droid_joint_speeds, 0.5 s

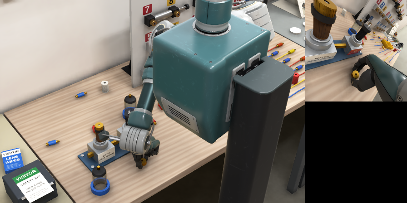R joints 60 7 -129 101 -135 98 -3, 302 -29 14, -1 0 -100, 49 -87 0, 23, tips 14 29 123, 24 65 124, 6 67 125, -10 43 56, -22 42 51. Torso joints 858. Base. Camera -480 708 1136, 55 -55 -63, -71 -71 1

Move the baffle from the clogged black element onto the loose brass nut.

[0.20, 0.06, 0.06, 0.33, 0.08, 0.14, -0.02, 0.34, 0.004, -0.038, 0.002, 0.000, 0.036, 0.002, 0.000, 0.032, 0.000, 0.000, -0.007, 0.017, 0.001, -0.005, 0.014, 0.001, 0.000, 0.000, 0.000]
